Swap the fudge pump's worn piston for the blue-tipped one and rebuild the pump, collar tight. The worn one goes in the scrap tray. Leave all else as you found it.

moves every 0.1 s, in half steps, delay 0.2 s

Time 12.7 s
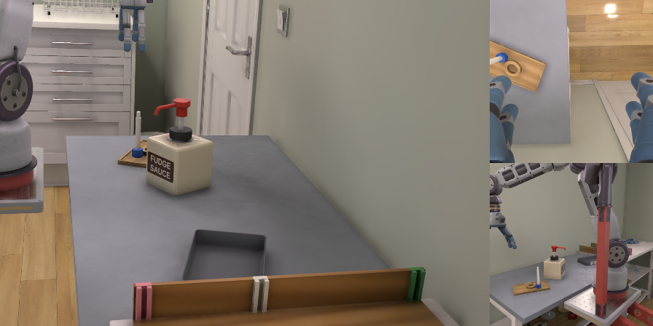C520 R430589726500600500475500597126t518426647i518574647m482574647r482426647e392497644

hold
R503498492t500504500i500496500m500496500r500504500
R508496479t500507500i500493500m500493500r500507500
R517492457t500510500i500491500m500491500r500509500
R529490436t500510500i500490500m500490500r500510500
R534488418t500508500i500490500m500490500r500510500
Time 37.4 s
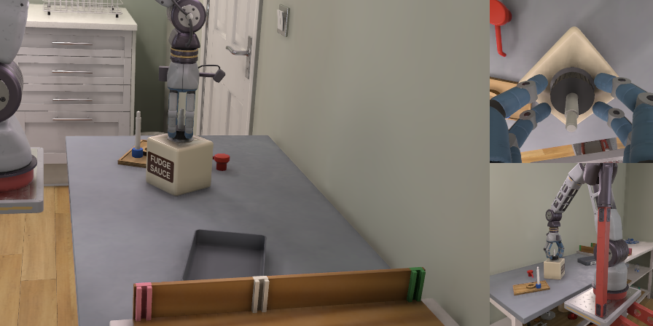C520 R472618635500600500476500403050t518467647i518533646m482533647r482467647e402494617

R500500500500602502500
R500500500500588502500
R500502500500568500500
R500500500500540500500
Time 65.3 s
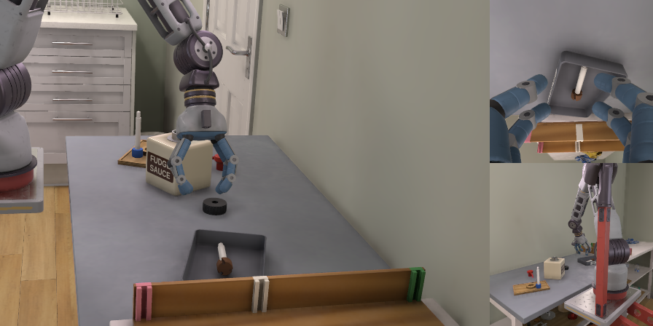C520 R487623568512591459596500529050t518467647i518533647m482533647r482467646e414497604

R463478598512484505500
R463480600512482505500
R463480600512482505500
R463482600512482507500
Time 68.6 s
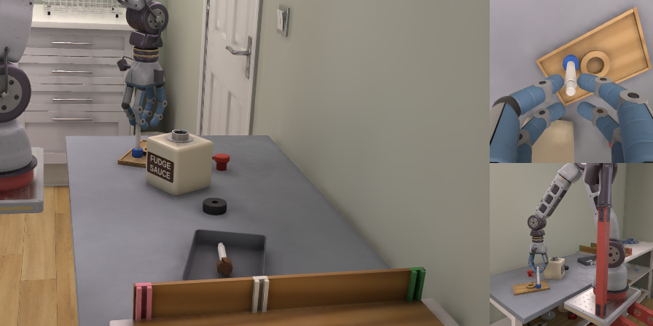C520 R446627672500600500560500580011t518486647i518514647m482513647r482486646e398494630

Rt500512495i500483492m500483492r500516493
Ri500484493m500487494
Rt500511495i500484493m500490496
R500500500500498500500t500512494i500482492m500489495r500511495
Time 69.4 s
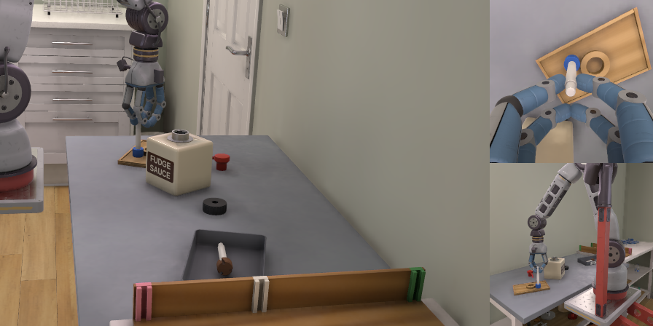C520 R446627672500600500559500581007t518488646i518512646m482504643r482493644e398494630

R500486500
R500476500
R500470500
R500472500
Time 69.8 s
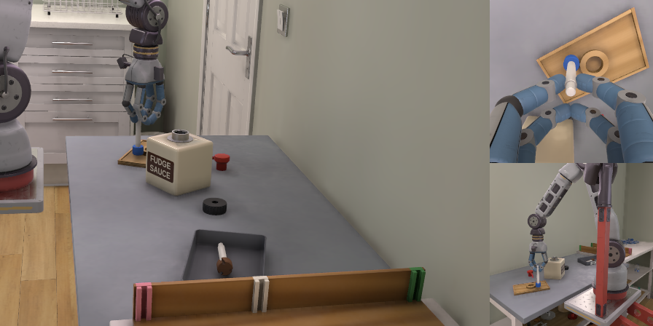C520 R446624672500600500560500580007t518488646i518512646m482504643r482493644e396494628

R500478500
R500488500
hold
hold
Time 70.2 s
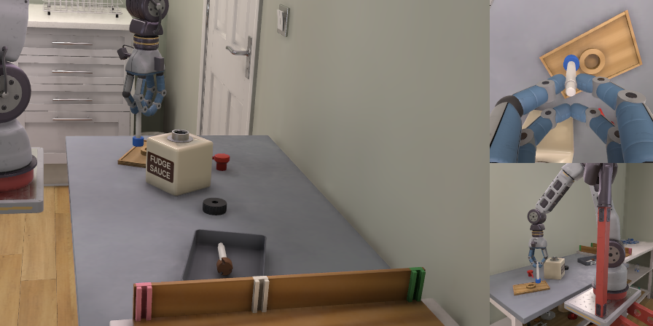C520 R446619672500600500560500580007t518488646i518512646m482504644r482493644e393493626

R504490494500496500500
R511476487500490500500
R522462472500480500500
R535452454498472500500
R544446441498468500500
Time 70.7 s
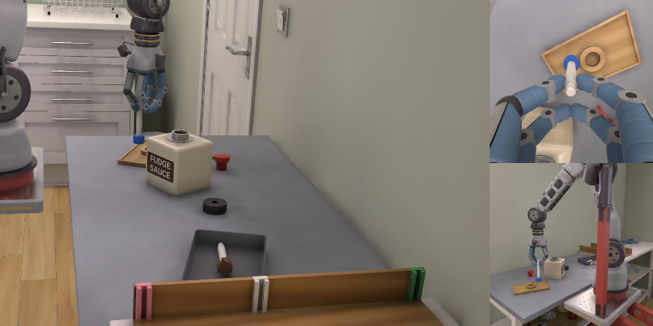C520 R448616670500600500555500583007t518488646i518512646m482504644r482493644e391492623

R551444436500466500500
R551446434500464500500
R553448434498464498500
R553450432498464498500
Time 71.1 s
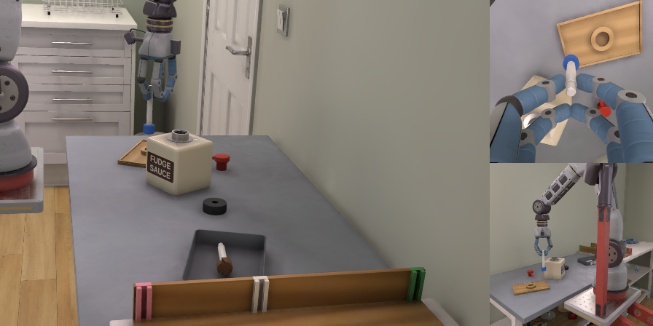C520 R458604657500600500534500594007t518488646i518512646m482504644r482493644e388491617

R553454432498464500500
R553464434498466500500
R551478438498470498500
R533498456498478498500
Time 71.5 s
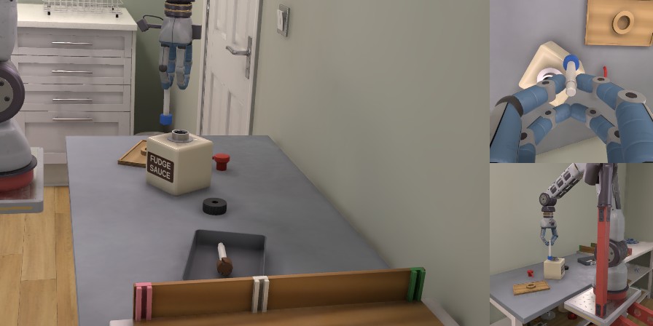C520 R469594643500600500508500600007t518488646i518512646m482504643r482493644e389491615

R518514477498486500500
R507514492498492500500
hold
hold
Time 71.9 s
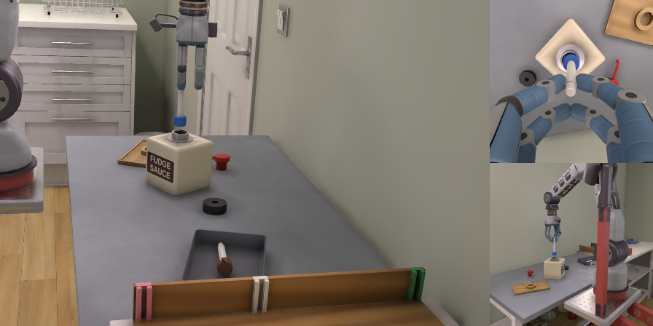C520 R476594635500600499493501600007t518488646i518512646m482504643r482493644e392491615

hold
R500506502
R500514502
R500518502
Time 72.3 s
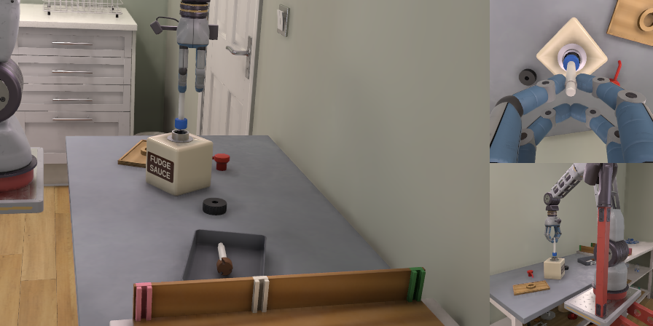C520 R476594635501600499493501600007t518488646i518512646m482504644r482493644e392491615

R500516500
R500514500
R500510500
R500506500
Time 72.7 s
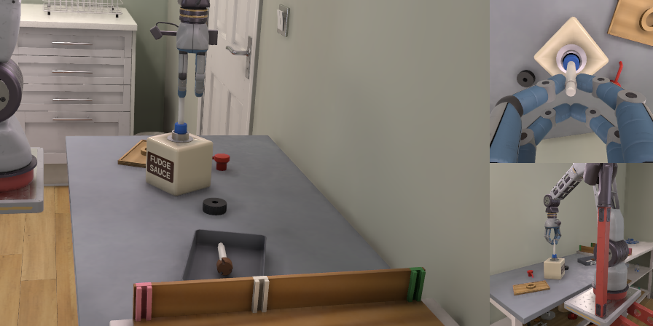C520 R476598635501600499493501600007t518488646i518512646m482504643r482493644e394492615

hold
hold
hold
R500510500
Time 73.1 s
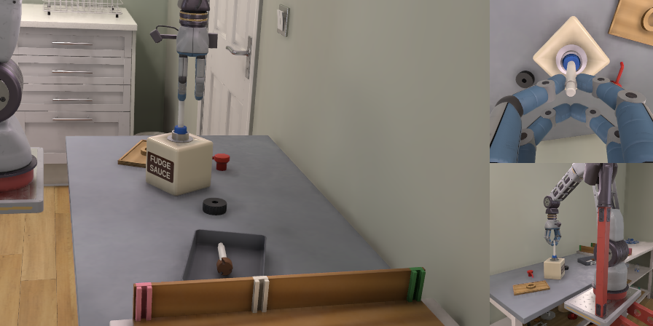C520 R476599635501600499493501600007t518488646i518512646m482504643r482493644e394492615

R500522500
R500532500
R500534500
R500536500
R500536500
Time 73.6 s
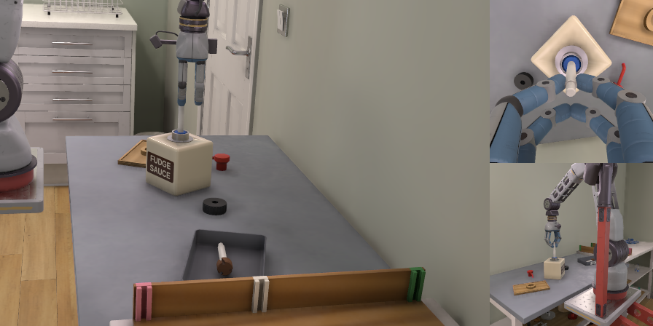C520 R476604635501600499493501600007t518488646i518512646m482504644r482493644e397492616

R500530500
R500524500
R500520500
R500516500
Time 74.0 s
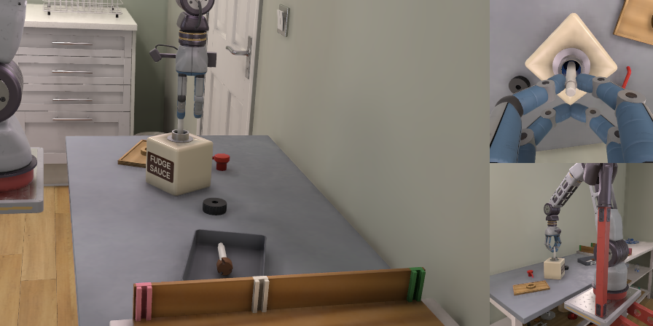C520 R476611635501600499493501600007t518488646i518512646m482504644r482493644e400493617

hold
hold
hold
Rt500510496i500486494m500491496r500509496
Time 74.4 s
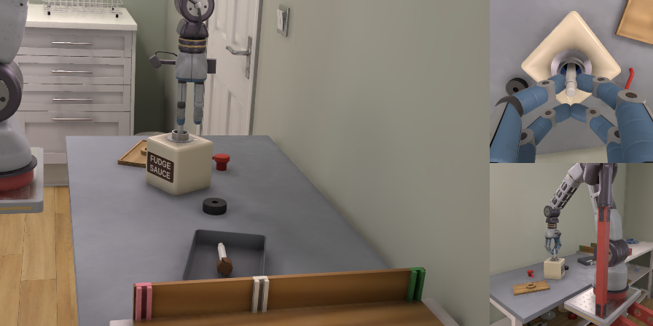C520 R476613635501600499493501600010t518487646i518513646m482506644r482492644e402493617

R500500500t500503499i500495499m500497499r500503499
Rt500499500i500501500m500501500r500499500
hold
Rt500499500m500501500
Ri500501500r500499500
Rt500497500i500503500m500503500r500497500
Rt500493500i500507500m500510501r500492501
Rt500490500i500510500m500515502r500488502
R500496500t500489500i500511500m500517502r500485502
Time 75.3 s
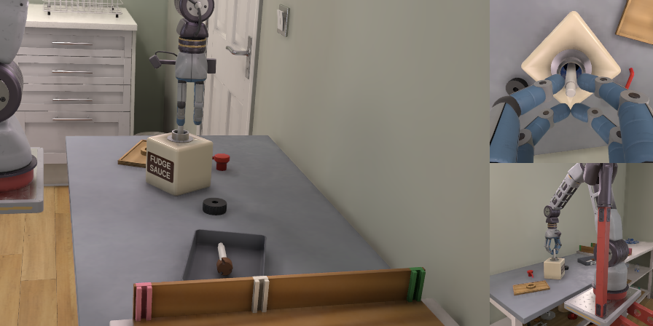C520 R476613635501600499493501600017t518483646i518516646m482510644r482488644e401493617

R500484500t500489500i500512500m500516501r500485501
R500468500t500489500i500512500m500514501r500486501
R500452500500498500500t500489500i500512500m500513500r500487500
R502444496500494500500t500489500i500511500m500512500r500488500
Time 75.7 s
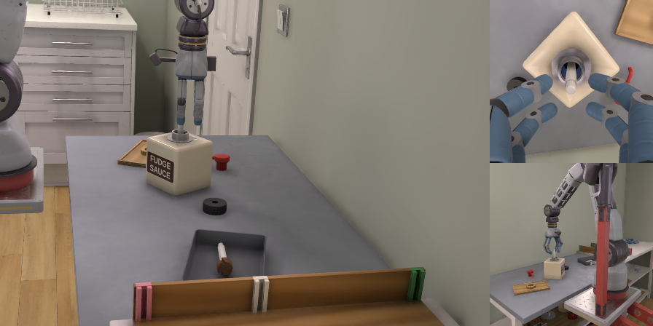C520 R476609635501600499493501600045t518469646i518530646m482529646r482471646e399493616

R512454477500482500500t500493500
R523474456500468500500t500497500
R530496440500462500500
R533514436500462500500
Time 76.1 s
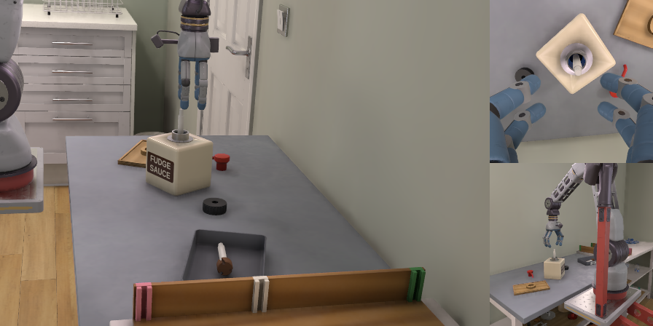C520 R478600630501600499480501598066t518459646i518541646m482540646r482460646e396492614

R535524436500462500500
R533530438500460500500
R530536442498460500500
R528542446498462500500
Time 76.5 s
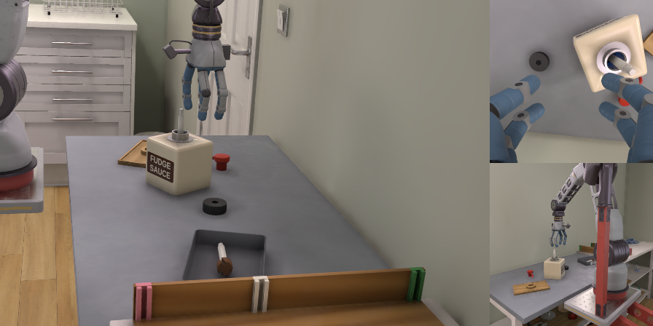C520 R486604617501600501452500588066t518459646i518541646m482541646r482459646e403494612

R526548452498462500500
R521556455500462500500
R519564465500460500500
R514568473498460500500
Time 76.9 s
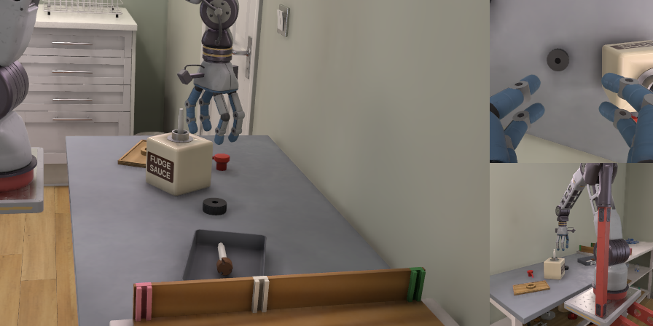C520 R491615606500600500430500571066t518459646i518541646m482541646r482459646e413497609

R509572481498462500500
R507572488500462498500
R504572494500462498500
R500566498500466500500
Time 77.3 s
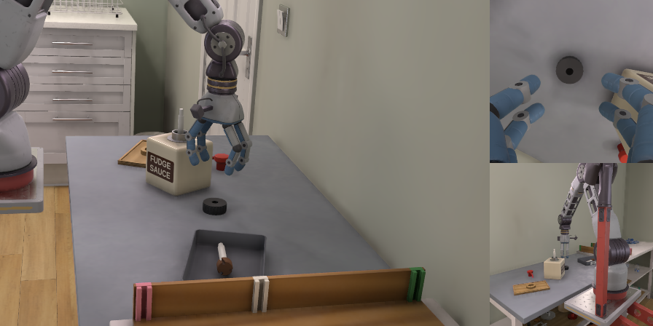C520 R494632602500600500410500544066t518459646i518541646m482541646r482459646e424502607

R500550500500474500500
R500530500500484500500
R500514500498492500500
hold
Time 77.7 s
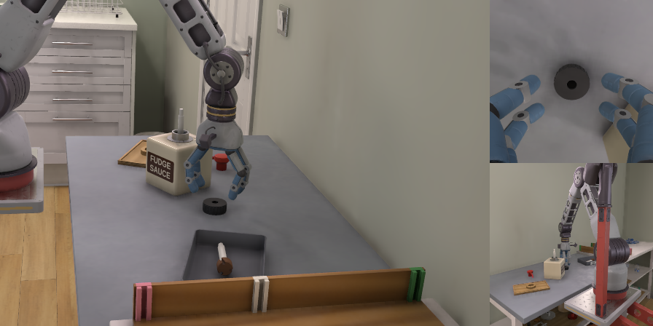C520 R494641602500600501404500529066t518459646i518541646m482541646r482459646e432506606

R500500500
hold
R500502500t500502500i500498500m500498500r500502500
R500512500t500505500i500495500m500495500r500505500
R500524500t500509500i500491500m500491500r500509500
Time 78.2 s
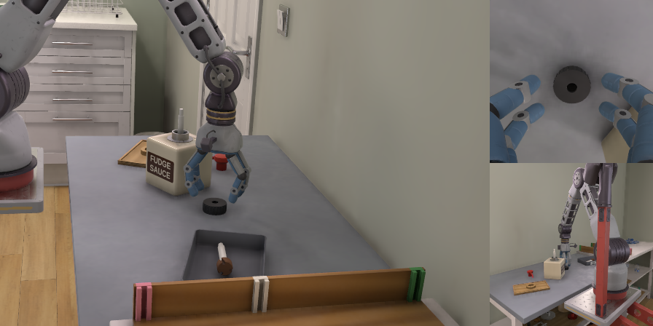C520 R494642602500600500404500528065t518459646i518541646m482541646r482459646e432507606

R498530498t500510500i500489500m500489500r500511500
R498528498t500511500i500489500m500489500r500511500
R498518500t500511500i500489500m500489500r500511500
R500506500t500502500i500498500m500499500r500502500
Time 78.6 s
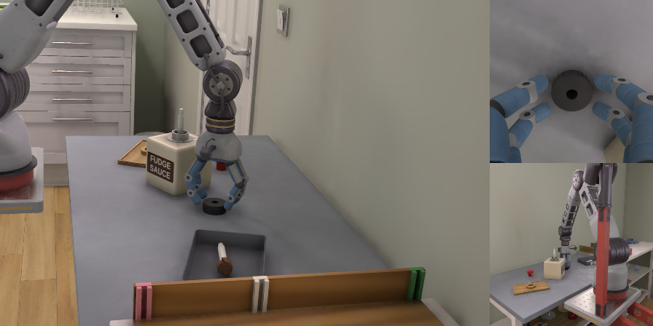C520 R493648601500600500404500528039t518473647i518528647m482528646r482472647e436509605

R500500500t500504499i500494499m500494499r500506499
Rt500508497i500488496m500488496r500512496
Rt500511497i500483495m500483495r500517495
Rt500510497i500485495
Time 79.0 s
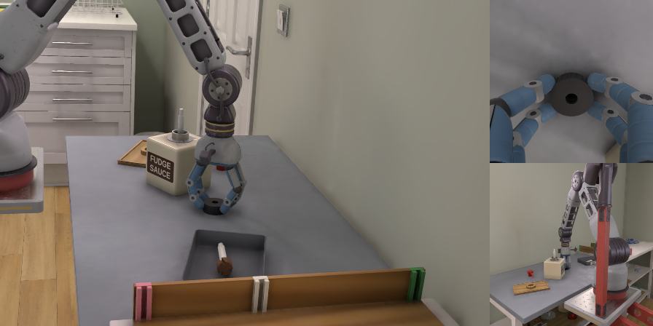C520 R493648601500600500404500528031t519477646i518524646m482524646r482476646e436509605

Ri500486496
R500498500m500486496
R500484500
R500464502500498500500
R495434508500492500500
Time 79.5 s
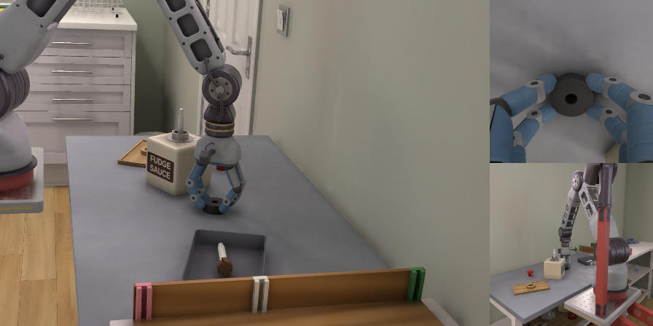C520 R493647601500600500404500528030t519477646i518523646m482523646r482476646e436509606

R491410515500488500500
R484398529500486500500
R479400541502486500500
R472404552502486500500
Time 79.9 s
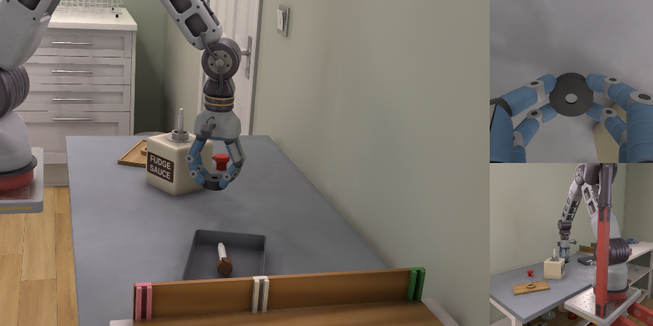C520 R491627606500600500402500520030t519477646i518523646m482523646r482476646e423501608

R466412560500486500500
R461418567500486502500
R459422571500486502500
R458426575500486500500
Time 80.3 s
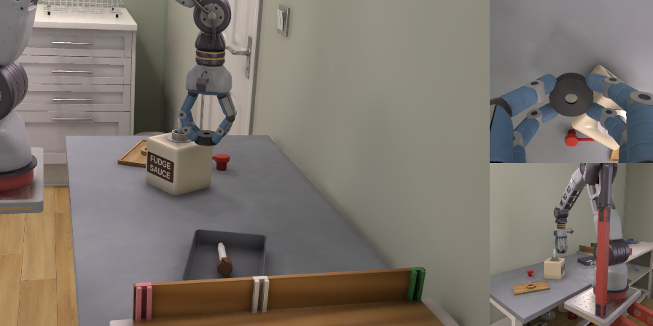C520 R484610617500600500401500511030t519477646i518523646m482523646r482476646e405494612

R456434579502486500500
R456454581502486502500
R458476577502486502500
R472506550500490502500
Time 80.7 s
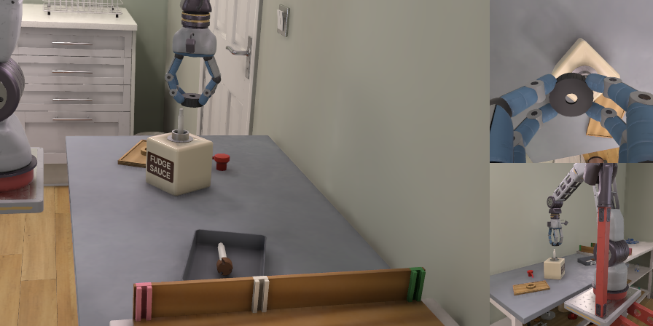C520 R475596634500600500400500500030t519477646i518523646m482523646r482476646e392491614

R488524521500494500500
R498522506
R500506502502498500500
hold
